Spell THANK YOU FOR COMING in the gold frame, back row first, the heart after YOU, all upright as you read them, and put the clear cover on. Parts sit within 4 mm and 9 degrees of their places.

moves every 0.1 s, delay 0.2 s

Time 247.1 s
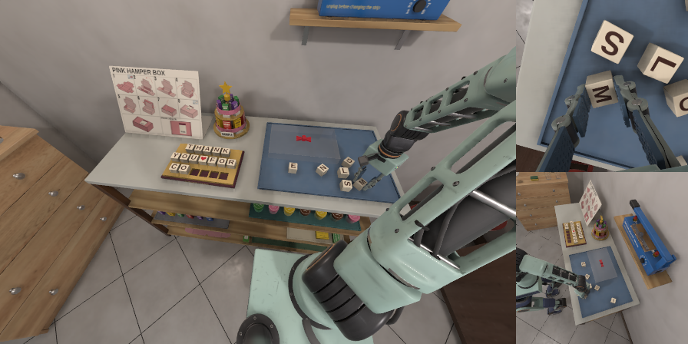C554 R602641342506600503449500586033e571509283

R496469500
R484475501500501500500
R471486503500503500500
R456495504500505500500
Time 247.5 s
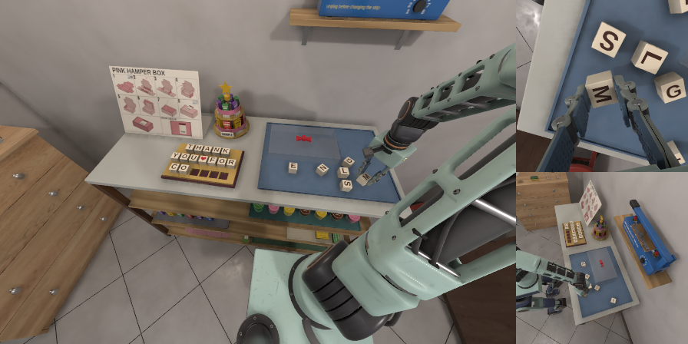C554 R599630342506600504450500586033e564505278

R445498505500507500500
R441500506500507500500
R439500506500507501500
R440501505500507501500
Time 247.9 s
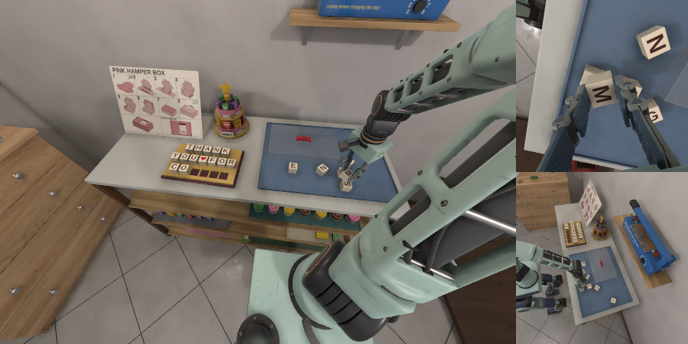C554 R577628344507600503458500591033e554502277

R440500505500507501500
R440500506500507501500
R440500506500507501500
R440500506500508501500
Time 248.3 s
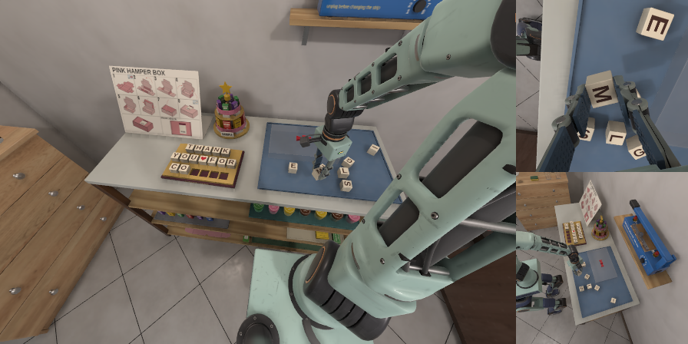C554 R554628346508600503466500594033e548501277

R439500505500508501500
R440501506500507501500
R439500506500507501500
R440500506500507501500
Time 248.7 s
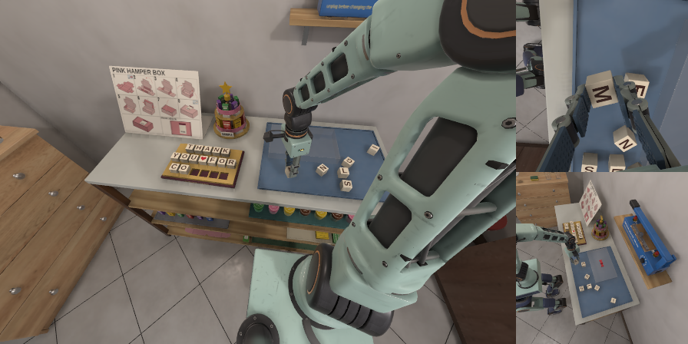C554 R527628348508600502477500597033e543502282

R440500505500507501500
R440501506500507501500
R440501506500507501500
R439500506500508501500
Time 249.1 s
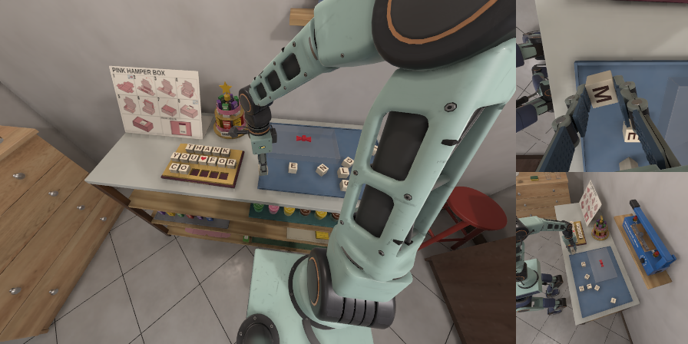C554 R498628351508600500489500599033e535506294

R439500506501508501500
R440500505501507501500
R439500505501507501500
R439500506500507501500
